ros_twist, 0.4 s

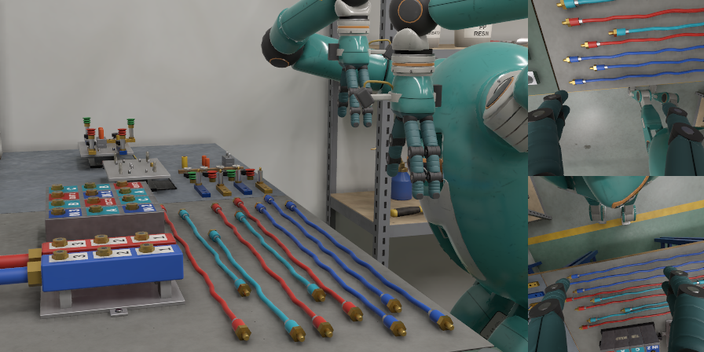R 305 15 228, 0 0 -100, 0 100 0, 126, tips 0 -75 146, 12 74 147, -12 74 147. L 310 366 179, 0 0 -100, 0 -100 0, 126, tips 0 75 145, 12 -74 147, -12 -74 147. Base. Camera 657 1364 395, -13 -97 -20, -99 14 0

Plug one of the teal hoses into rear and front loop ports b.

right_twist: {linear: {x: 0.000, y: 0.000, z: 0.000}, angular: {x: 0.00, y: 0.00, z: 0.00}}
right_gripper: {position: 0.126}
right_thumb: {thumb_x: 0.000, thumb_y: 0.000, thumb_z: 0.000}
right_index: {index_x: 0.000, index_y: 0.000, index_z: 0.000}
right_middle: {middle_x: 0.000, middle_y: 0.000, middle_z: 0.000}
left_twist: {linear: {x: 0.000, y: 0.000, z: 0.000}, angular: {x: 0.00, y: 0.00, z: 0.00}}
left_gripper: {position: 0.126}
left_thumb: {thumb_x: 0.000, thumb_y: 0.000, thumb_z: 0.000}
left_index: {index_x: 0.000, index_y: 0.000, index_z: 0.000}
left_middle: {middle_x: 0.000, middle_y: 0.000, middle_z: 0.000}
cmd_vel: {linear: {x: 0.044, y: 0.120}, angular: {z: 0.038}}
